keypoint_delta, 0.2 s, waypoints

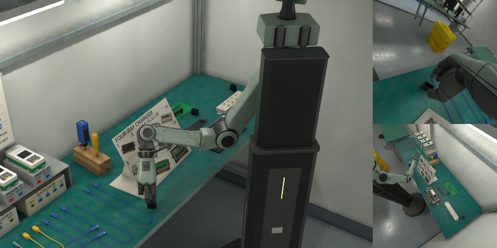R -143 1360 1612, 1 100 1, 0 1 -100, 35, tips 20 29 149, 31 83 150, 8 83 150, -13 48 79. Base. Camera 1428, 0 53 85, 100 0 0

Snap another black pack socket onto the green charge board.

R501507500499501502500500493t500499500i500500500m500500500r500500500 B500500500
